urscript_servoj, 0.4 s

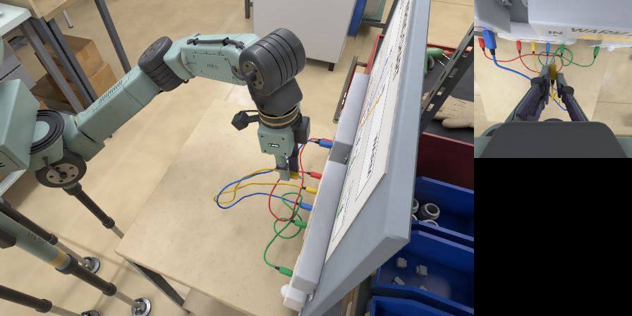R joints -17 115 68 75 -105 -107 -31, 729 -247 222, 14 -10 -99, -57 -82 0, 11. Torso joints 617. Base. Camera 569 -545 716, 12 58 -81, 96 -26 -4
servoj([-0.2897, 2.0011, 1.1948, 1.3085, -1.8319, -1.8695, -0.5442])
rq_move(231)
set_torso([0.617])
set_base([0.000, 0.000, 0.0000])

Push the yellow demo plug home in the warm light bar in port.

servoj([-0.2468, 1.9830, 1.2174, 1.2540, -1.7935, -1.8462, -0.4814])
rq_move(255)
set_base([0.000, 0.000, 0.0002])
